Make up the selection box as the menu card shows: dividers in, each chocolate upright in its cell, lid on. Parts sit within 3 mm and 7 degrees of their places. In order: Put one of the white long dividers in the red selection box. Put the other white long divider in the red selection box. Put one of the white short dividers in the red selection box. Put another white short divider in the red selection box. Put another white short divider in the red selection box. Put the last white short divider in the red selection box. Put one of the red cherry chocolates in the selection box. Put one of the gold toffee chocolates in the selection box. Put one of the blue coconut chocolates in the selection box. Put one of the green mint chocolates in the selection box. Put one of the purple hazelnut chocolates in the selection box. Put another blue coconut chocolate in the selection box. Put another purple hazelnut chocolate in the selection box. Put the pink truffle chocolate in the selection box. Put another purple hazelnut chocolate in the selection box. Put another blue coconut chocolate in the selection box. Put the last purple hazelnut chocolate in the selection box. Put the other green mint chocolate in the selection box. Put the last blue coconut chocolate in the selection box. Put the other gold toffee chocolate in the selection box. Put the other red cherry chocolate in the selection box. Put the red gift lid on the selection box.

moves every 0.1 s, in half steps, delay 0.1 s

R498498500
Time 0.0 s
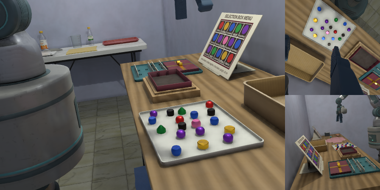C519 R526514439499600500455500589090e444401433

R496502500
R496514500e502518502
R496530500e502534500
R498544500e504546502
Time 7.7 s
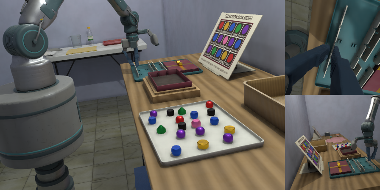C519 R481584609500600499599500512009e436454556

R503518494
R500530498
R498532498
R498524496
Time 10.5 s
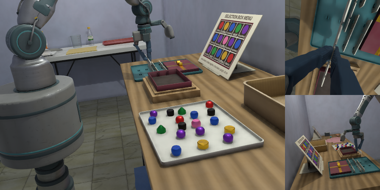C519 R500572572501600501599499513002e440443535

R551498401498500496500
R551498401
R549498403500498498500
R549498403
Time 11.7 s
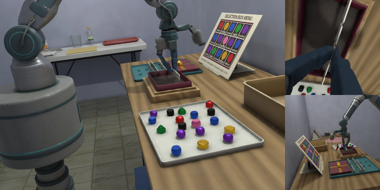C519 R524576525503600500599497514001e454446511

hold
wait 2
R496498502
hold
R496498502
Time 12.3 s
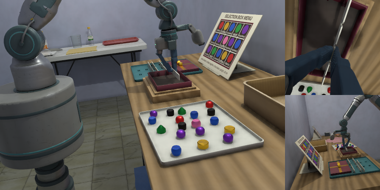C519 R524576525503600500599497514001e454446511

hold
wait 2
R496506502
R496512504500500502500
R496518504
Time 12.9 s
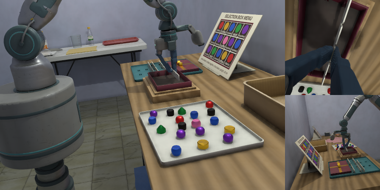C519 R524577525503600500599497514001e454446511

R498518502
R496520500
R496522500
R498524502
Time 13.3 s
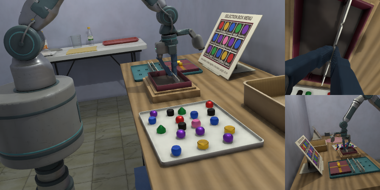C519 R524581525502600501599498514002e457448512

R498520500500500500510
hold
R496502500500500500505
hold
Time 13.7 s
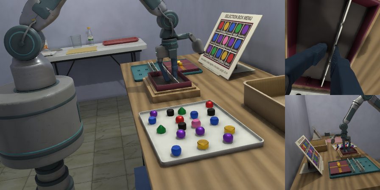C519 R524585526502600500599498514015e459450513

hold
hold
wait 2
R498472500
R498444500
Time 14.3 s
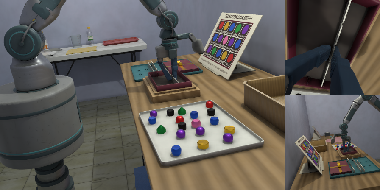C519 R524585526502600500599498514007e459450513

R498432500
R494444503
R492466521
R487486548
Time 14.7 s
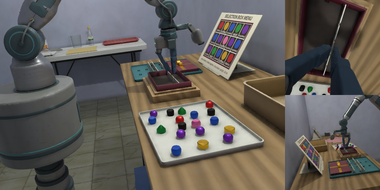C519 R523573526502600500599498514007e452444512

R477498577
R471498595
R468498606
R468498608500502502500
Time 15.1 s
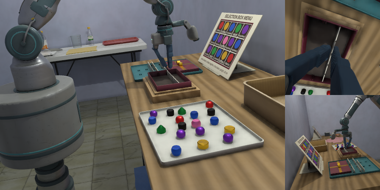C519 R520572540502600500599498514007e451444518

R470498605
R470498605
R468496606
R468496606
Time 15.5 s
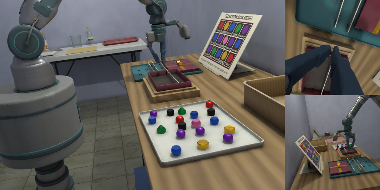C519 R514573562501600499599499513007e448446529

R470498605502502502500
R470498605
R470498605
R468502604
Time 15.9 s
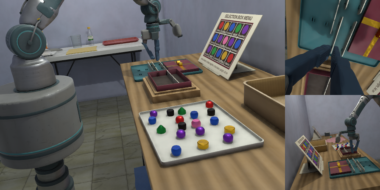C519 R509572584501600499599500512007e446450540

R471522593
R477544577502500502500
R487552548
R494546519
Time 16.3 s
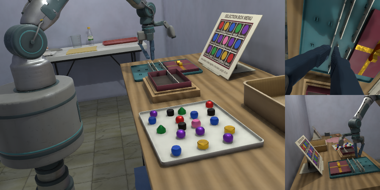C519 R503579605500600499599500512007e446460554

R498526500
R500508496
hold
hold
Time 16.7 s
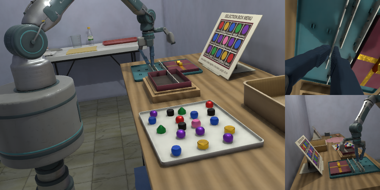C519 R502584607500600500599500512007e447461555

hold
hold
R499496494
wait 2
R500498498
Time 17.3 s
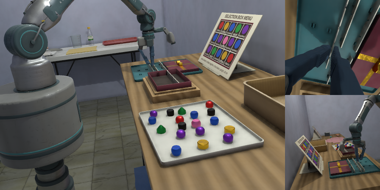C519 R503584606500600500599500512007e447461554

hold
R500500498
R500516498
R502534498
R500538498
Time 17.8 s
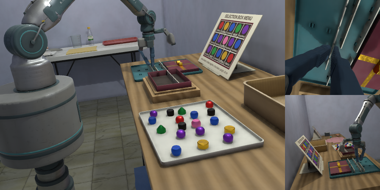C519 R503586606500600500599500512007e448462555

R498530498
R496514496
hold
R500496498
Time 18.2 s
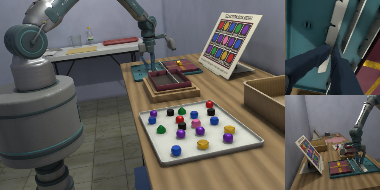C519 R503592606500600500599500512007e450466556

R500498498500500500494
R500498498
hold
hold
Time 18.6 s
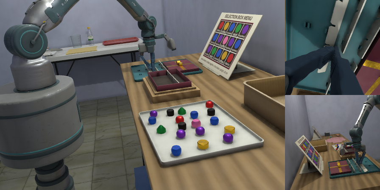C519 R503592606500600500599500512000e450466556

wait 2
R500486498
R500476498502502498500
R498478498
R498490496500500500533
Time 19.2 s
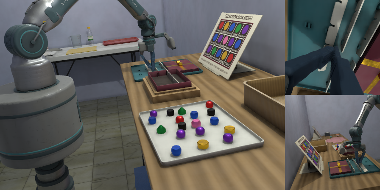C519 R503590606500600500599500511000e449464556

hold
hold
hold
hold
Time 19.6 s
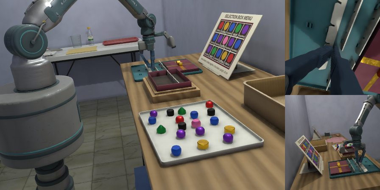C519 R503589606500600500599500511012e449464556

hold
hold
R500506498
R498512498
R496514498
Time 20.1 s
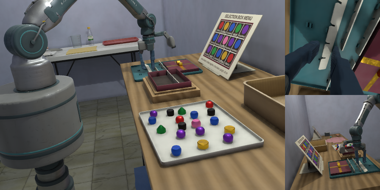C519 R503590606500600500599500511033e449464556

R494508499
R492502497
R490500497
R490496497
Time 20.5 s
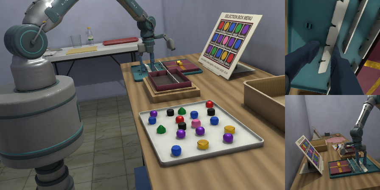C519 R502592606500600500599500511033e449465556

R487496495
R487496495
R488498497
hold
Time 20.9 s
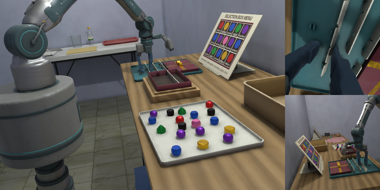C519 R499592606500600500599500511033e448464556

R496498498
hold
hold
R498498496500500500467
hold
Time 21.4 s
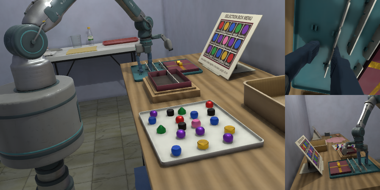C519 R499592606500600500599500511033e448463556

hold
hold
hold
hold
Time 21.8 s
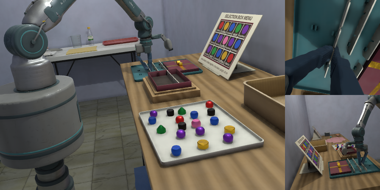C519 R499592606501600500599499511002e447463556

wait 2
R498476496
R498450496
R499420494
R500408484
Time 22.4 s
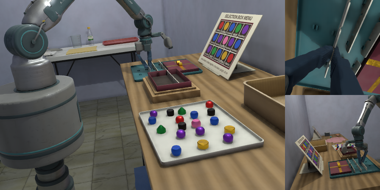C519 R499588606500600500599500511001e446461555

R507424453
R514452418500500500500
R520480398
R520492392500500498500
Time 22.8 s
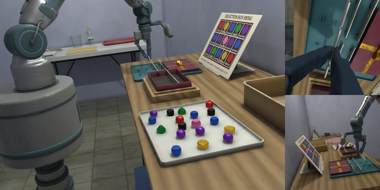C519 R500573597501600500599499511001e442451546

R520498392
R520496392
R518496392
R518498392498498498500
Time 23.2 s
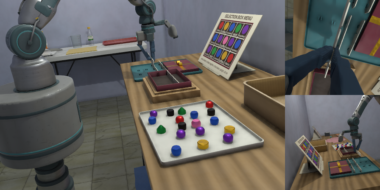C519 R504573575501600501599498511001e443445535

R518498392
R518498392
R518498392500500498500
R520498394
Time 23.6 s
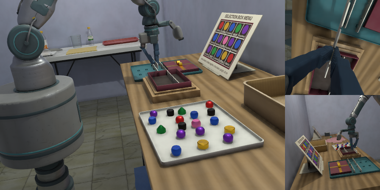C519 R508573553502600501599498513001e444441524

R518498394498500498500
R518498394
R518498394498500498500
R517500402
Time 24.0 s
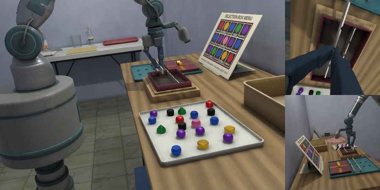C519 R511573531503600501599497513001e445439513

R511512429498498498500
R504522461
R501518486
hold
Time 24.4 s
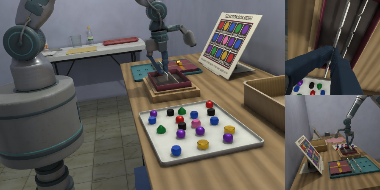C519 R514575515503600501599496513001e448440506

hold
hold
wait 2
R496498502
R496498504
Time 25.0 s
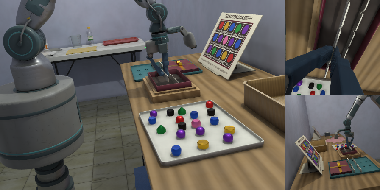C519 R514576515504600500599496514001e449441506

R496498504
hold
hold
R498506500502502498500
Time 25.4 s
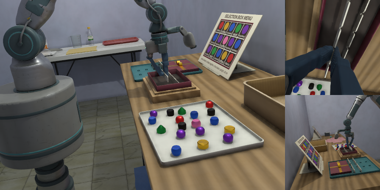C519 R514576515504600500599496514001e449441506

R498514498
R498516498502500498500
R498516500
R498518500
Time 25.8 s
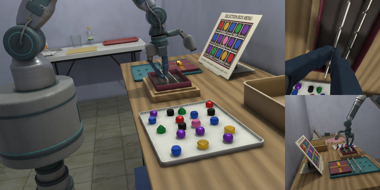C519 R514580515505600502599495513001e450442506

R498520500
R498520500
R498518502500500498510
R498510502
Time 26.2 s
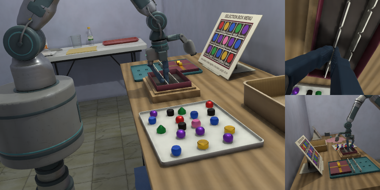C519 R514584515505600502599495513001e453444506

R496502500500500500504
hold
hold
hold
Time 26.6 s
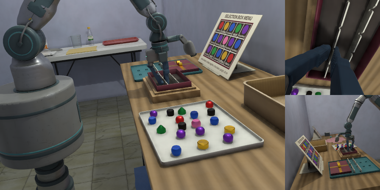C519 R514585515505600502599495513007e453444507

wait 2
R496472500
R496446500
R496434500
R496446504
